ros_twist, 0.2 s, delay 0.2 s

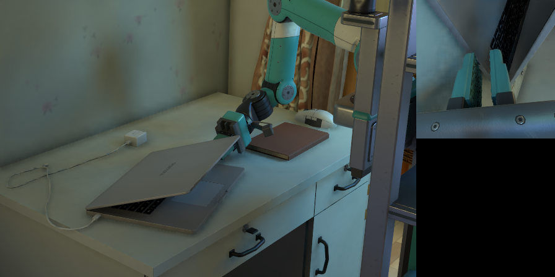R 602 8 36, 0 91 -42, 1 42 91, 13. Camera -383 1295 690, 58 -73 -36, -78 -62 1

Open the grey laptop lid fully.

twist: {linear: {x: 0.000, y: 0.000, z: 0.000}, angular: {x: 0.00, y: 0.00, z: 0.00}}
gripper: {position: 0.013}
